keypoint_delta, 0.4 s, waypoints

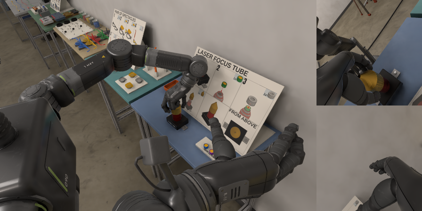R 110 284 242, 36 18 92, 93 -6 -35, 96, tips 15 -12 123, 21 106 124, 4 106 125, -13 107 122, -28 104 102. L -18 661 717, 0 100 0, 98 0 20, 50, tips 15 -14 124, 23 -80 125, 6 -80 125, -10 -41 66, -22 -39 60. Base. Camera 756, -10 66 74, 99 14 0

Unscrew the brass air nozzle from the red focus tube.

R500500500501501500500500500 L500500500494499500508500503t500495500i500505500m500505500l500500500 B500500500
